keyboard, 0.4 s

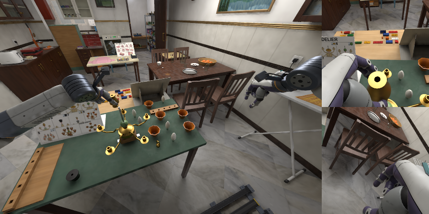R 417 302 406, 2 100 9, 17 -9 98, 26, tips 15 18 124, 15 76 125, 7 43 74, -10 40 66, -21 39 59. L -252 338 455, 37 87 34, 68 0 -73, 41, tips 14 -18 124, 23 -74 126, 6 -74 125, -10 -43 56, -22 -42 51. Base. Head 0 40. Camera 1480, 0 64 77, 100 0 0

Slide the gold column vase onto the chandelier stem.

L> d6 f7 w11 q1 x15
